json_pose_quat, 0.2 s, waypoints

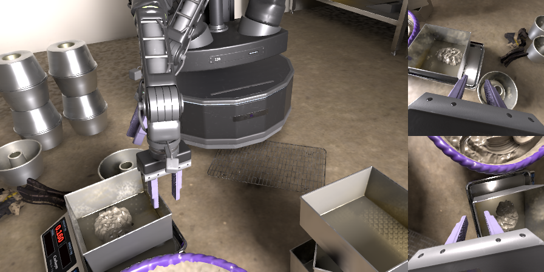R 625 -392 224, -8 -9 -99, 20 -98 8, 44. L 389 -421 262, 18 -55 -82, -98 -19 -8, 44. Camera 1202 -458 784, -79 24 -56, 33 94 -6
{"right": {"position": [0.625, -0.392, 0.224], "rotation": [0.042, 0.994, 0.096, -0.042], "gripper": 0.044}, "left": {"position": [0.389, -0.421, 0.262], "rotation": [0.160, 0.730, -0.614, 0.255], "gripper": 0.044}}

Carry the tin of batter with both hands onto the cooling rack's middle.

{"right": {"position": [0.622, -0.395, 0.194], "rotation": [0.043, 0.994, 0.097, -0.040]}, "left": {"position": [0.389, -0.421, 0.260], "rotation": [0.159, 0.730, -0.614, 0.255]}}
